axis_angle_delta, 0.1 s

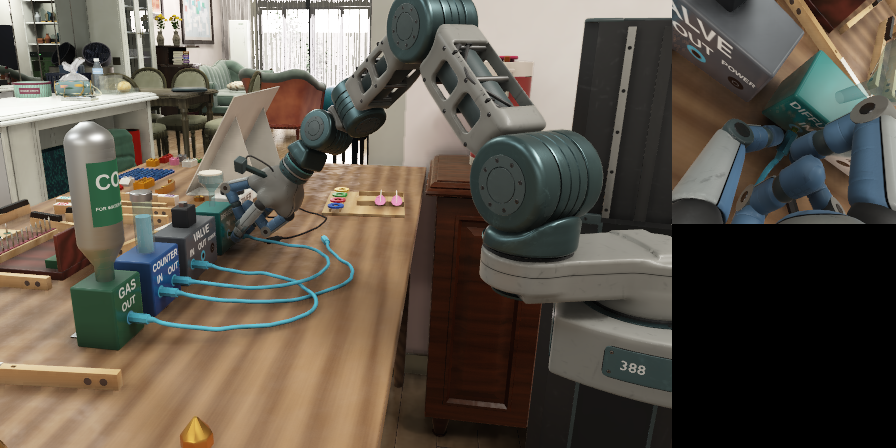R -72 -673 38, 6 -65 -76, -100 -9 0, 17, tips 0 -14 158, 21 0 125, 0 22 158, 24 0 98. Base. Camera 850 -118 380, -89 -35 -29, -37 93 0

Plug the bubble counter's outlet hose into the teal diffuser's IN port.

position: 0.0 0.0 0.0; rotation: -0.75 0.33 0.58 0.4; gripper: 1.7; thumb: 0.0 0.0 0.0; index: 0.0 0.0 0.0; middle: 0.0 0.0 -0.1; ring: 0.0 0.0 0.0
base: 0.0 0.0 0.0
